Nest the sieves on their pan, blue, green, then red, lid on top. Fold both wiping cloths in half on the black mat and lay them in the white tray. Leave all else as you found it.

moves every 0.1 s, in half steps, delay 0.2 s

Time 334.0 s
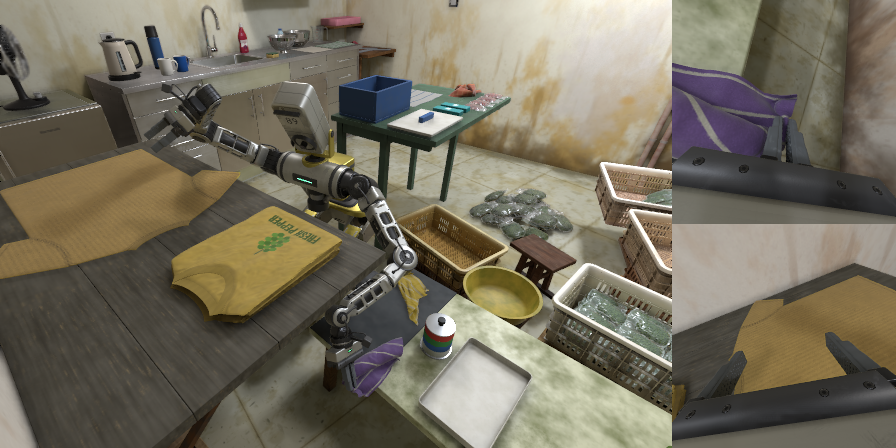C535 R360594495425546453446499584110e371610571 L505748395517582445431470434007e550691471

L495500493
L493500493
L495500493
hold
hold
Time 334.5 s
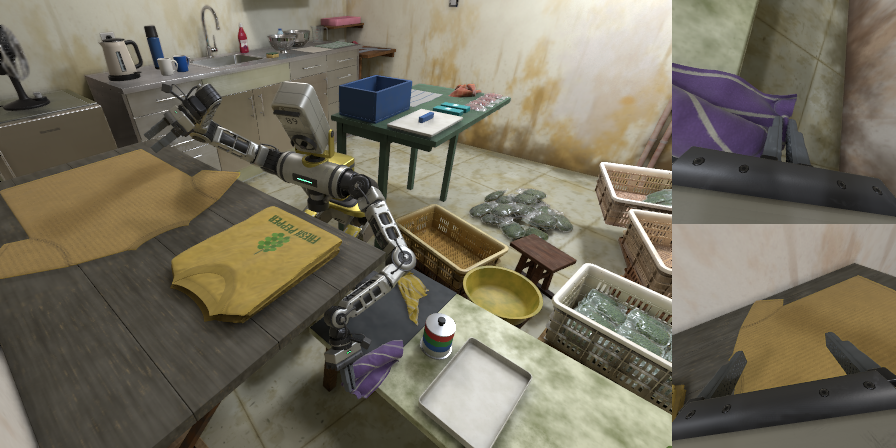C535 R360594495425546453446499584110e371610571 L504748394518582445431471434007e548691471

L498500500
hold
hold
L498500498
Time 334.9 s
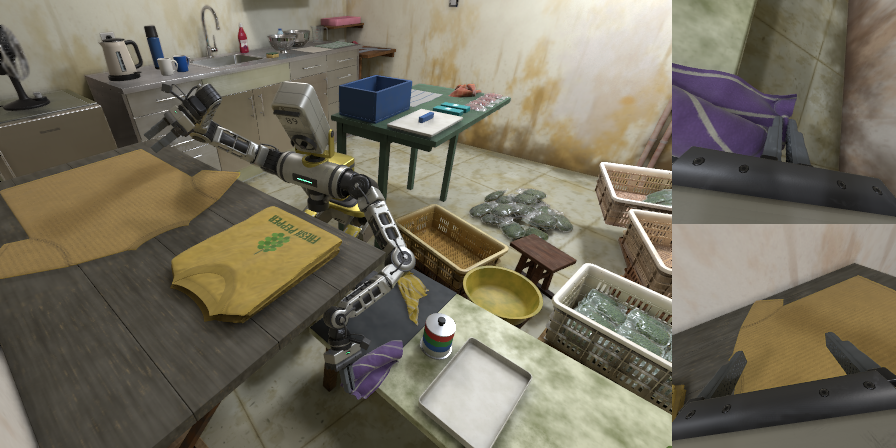C535 R360594495425546453446499584110e371610571 L504748393517582445431470434007e548691470

L495500495
L493500493
L495500493
hold
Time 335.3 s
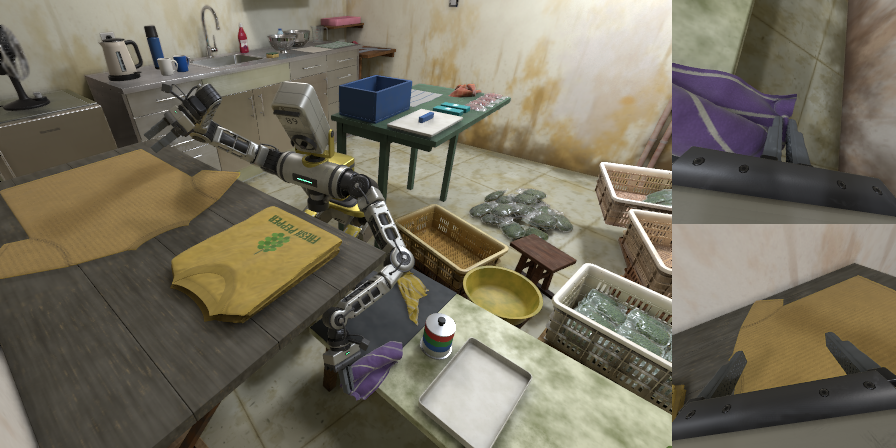C535 R360594495425546453446499584110e371610571 L503748393517582445431470434007e547691470

hold
hold
L496500497
L495500495
L493500493
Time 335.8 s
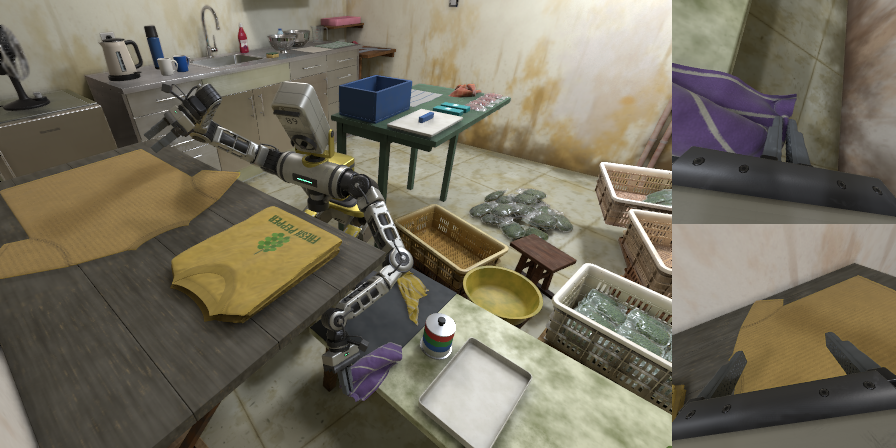C535 R360594495425546453446499584110e371610571 L503748392518582445431470434007e546692470

L493500493
hold
hold
hold
